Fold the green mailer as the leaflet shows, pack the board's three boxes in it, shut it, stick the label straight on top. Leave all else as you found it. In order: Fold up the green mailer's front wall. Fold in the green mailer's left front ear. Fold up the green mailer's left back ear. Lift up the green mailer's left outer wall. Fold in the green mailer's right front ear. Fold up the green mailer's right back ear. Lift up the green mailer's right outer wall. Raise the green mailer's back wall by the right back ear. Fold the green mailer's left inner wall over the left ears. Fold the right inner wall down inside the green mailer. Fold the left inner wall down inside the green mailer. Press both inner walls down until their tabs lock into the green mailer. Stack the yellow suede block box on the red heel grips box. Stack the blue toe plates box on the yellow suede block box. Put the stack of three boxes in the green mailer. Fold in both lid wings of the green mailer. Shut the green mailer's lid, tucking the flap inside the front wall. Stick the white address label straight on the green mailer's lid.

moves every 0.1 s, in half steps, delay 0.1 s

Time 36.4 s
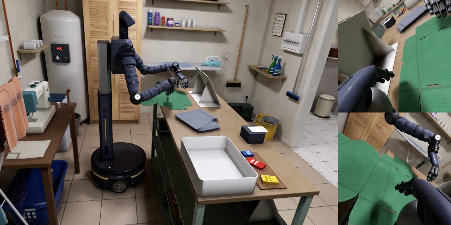C523 R514676741499599517495483598096t516488623i521606624m504606625r487607622l472604602e457656668 L547676824510598486443518580096t516511623i521394624m504394625r487393622l472396602e454649853

Ri499500500m500493500r500499500
Ri497500500m500467494r500480501l501492504
Ri496500500m501445473r501448487l503463506
Ri496500500m502451457r502438457l507439486
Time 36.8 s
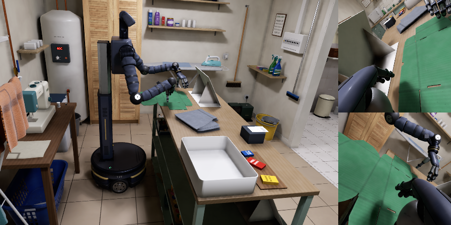C523 R514676741499599517495483598091t515488623i519606624m504582622r488592623l473598605e457656669 L547676824510598486443518580096t515512623i521394624m504394625r487393622l472396602e454649853

Ri497500500m502474462r502460448l506448460
Rr502488463l504475456
Rm500498493r501499488l500497472
Rm500500494r500500498l500502490
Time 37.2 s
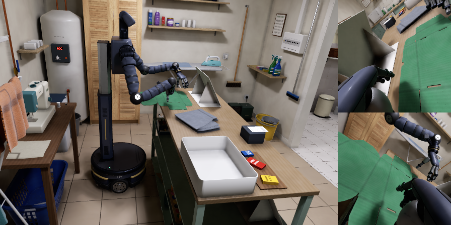C523 R514676741499599517495483598071t515488623i515604624m506544579r490540570l479538566e457656669 L547676824510598486443518580096t515512623i521394624m504394625r487393622l472396602e454649853

Rm500500496r500500498l500501497
Rr500501497l500500499
Rr500500498
Rr500500498
R502500500t500508501i500497501r500500499 L498500500
R511498506498510502500t500515501i500488501 L489500486502504500500
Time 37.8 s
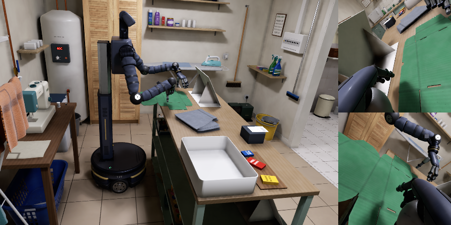C523 R514676741499599517495483598071t515488623i515604624m506544575r490540567l478539560e457656669 L547676824510598486443518580096t515512623i521394624m504394625r487393622l472396602e454649853

R526498515495522503500t500515499i500488501 L474500468504510501500
R544498527493538507500t500512493i500489496 L452500442506518503500
R560498536488552508500t500512486i500490488 L434500420507526505500
R567496542486560509500t500510485i500488483e535512562 L426498408509530504500
